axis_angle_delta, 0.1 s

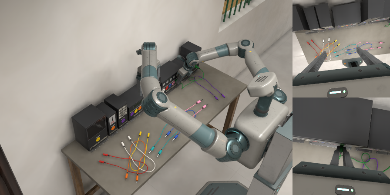R 737 -253 58, 35 0 -94, 0 -100 0, 14. L 626 200 356, 0 0 -100, 0 -100 0, 128. Base. Camera -281 1228 1580, 48 -54 -69, -73 -68 2

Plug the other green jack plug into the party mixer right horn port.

right position: -0.1 0.1 0.0; rotation: 0.34 -0.67 0.66 0.3; gripper: 0.0
left position: 0.0 0.0 0.0
base: 0.0 0.0 0.0
